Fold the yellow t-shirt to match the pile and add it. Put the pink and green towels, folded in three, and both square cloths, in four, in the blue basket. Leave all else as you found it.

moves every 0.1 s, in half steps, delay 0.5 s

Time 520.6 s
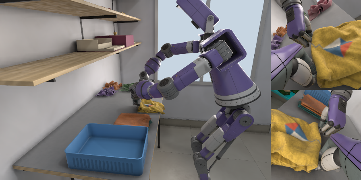C518 R506632583500600501455501411000t507549623i518544623m506546565r490543556e565534623 L500632553500600500505500400000t510457622i518452624m506455563r490456556e540567471

R489496502 L489494502498500499500
R484492503 L483490505
R484488503497500501500m500499499 L482488504
R490476503497502501500 L489476500502496501500e491482495
R499462504497506501500 L496460499504492501500
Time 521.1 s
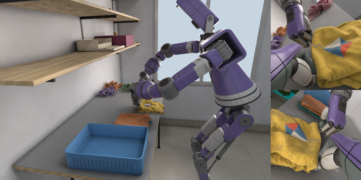C518 R506632583500600501455501411000t507548624i518542622m506547565r490543556e565534622 L500632553500600500505500400000t510457622i518452624m506455563r490456556e540567471

R501442503497510503500 L501442498504490501500
R506432500495512502500e523454531 L503432497504490499500
R506432502495512502500e525454530 L503432497504488499500
R506444502496510501500e522462523 L506444496504488499500i502517492
R512462502494512506500t509515495i502490495m500498500r500500501e525474524 L511464493509486503500t507487496i502514494m500500501r500501501
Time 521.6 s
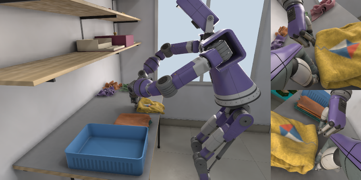C518 R503626583499600499453499412000t507548623i518542622m506548566r490543556e565531623 L496626554500600501508501400000t510457622i518452624m506455563r490456556e538563471

R519482500487518512500t508506498i500498499m500498503r500499504e542496536 L517482489516482508500t506493499i500505498m500501505r500502504
R533492501483522517500t508495500i499508503m500496506r500497507e561518549 L529492483522480510500t505506501i499490501m500499507r500502507
R549496500483522519500t507487501i499514503m500498505r500499506 L543494479524480511500t505506501i499488502m500501509r500502509
R559494500483520519500t507492501i499510503r500499506 L554494475524480511500t504505500i500492501m500501507
R570498500483520519500t506490502i499513503m500499504 L566500470524478509500t501505500i499493500
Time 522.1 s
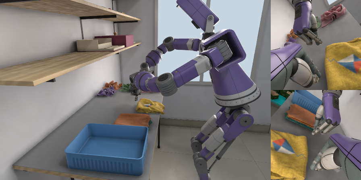C518 R505611583496600495444493417000t507548623i518542623m506548566r490543556e572520630 L498611553498600506519506402000t510458623i518453624m506455563r490457556e537559462

R571498498483520517500i499512503 L568498471523480508500t500505500i499495500
R568498495484518515500t505486502i499519503 L565498472520482509500t501507501i499493500
R567500496484518515500t505493502i500513503 L561500471518482509500t500504500i499496500
R560500498486516514500t504491501i500512501e598552510 L556500475518484509500t500506500i499494500
R558500499488516515500t501491500i499510500e584534502 L553502476516484508500t500504500i499496500
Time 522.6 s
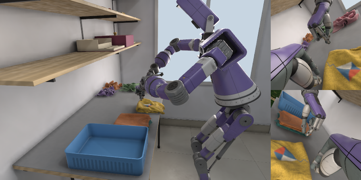C518 R517609583477596482432471433000t508545621i518544623m506544572r490540565e593527644 L509609548486596525536529411000t514464624i517442626m506457574r490460566e550567444

R554500496488516515500t501495501i498505500 L551504476516484508500i499496500
R559502496486520516500t501492501i498508500 L556502475520480509500t501503500i500496500
R560508492484518520500t501497501i499503500 L556506475521480512500t501504500i500496500
R558512491486514521500t501493500i499507500 L553512476520484516500t500504500i500496500
R557520490488510521500t500498500i499502500 L550522478517488517500t500504500i500497500
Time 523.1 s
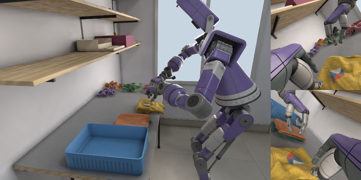C518 R534609582461589475428454449005t513532623i518561626m506543575r490540566e619540648 L525608542474589538546546424012t514473624i515434626m506457574r490460566e573578434

R552530491490510522500t500494500i499506500 L548532479515490516500t500503500i500497500
R552540491492510523500t500498500i499502500 L549542477515490516500t500504500i500496500
R552546491492510523500t501495500i500506500 L550548478515490516500i500496500
R550550492492510523500t501498500i500502500 L550552480515490516500t500504500i500496500
R548554492493510521500t501495500i500505500 L545554482517490517500t500504500
